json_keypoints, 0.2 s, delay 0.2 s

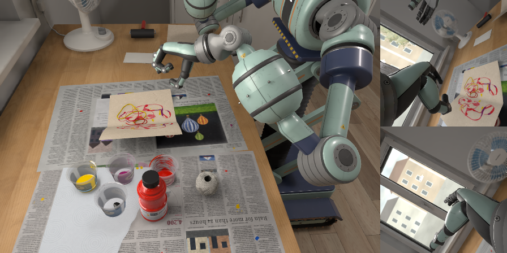R 573 21 1134, 54 82 17, 83 -55 5, 96, tips 15 -12 123, 21 106 124, 4 106 125, -13 107 122. L 512 248 931, 49 10 -86, -68 67 -31, 18, tips 17 -24 106, 17 -70 108, 6 -43 74, -10 -40 66. Camera 506 858 1358, -8 -71 -70, -100 8 3
{"right": {"points": [507.8, -77.6, 1113.3, 524.3, 53.4, 1131.2, 620.7, -11.0, 1137.0], "thumb": [14.9, -12.0, 123.1], "index": [21.1, 105.6, 124.2], "middle": [3.9, 106.3, 125.3], "ring": [-12.6, 106.7, 121.6]}, "left": {"points": [453.3, 236.6, 1035.1, 499.7, 261.1, 925.5, 525.1, 235.9, 937.1], "thumb": [16.7, -23.7, 106.5], "index": [16.9, -69.7, 107.9], "middle": [6.3, -43.1, 74.2], "ring": [-10.1, -39.8, 66.1]}}

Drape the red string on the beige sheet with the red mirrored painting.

{"done": true}
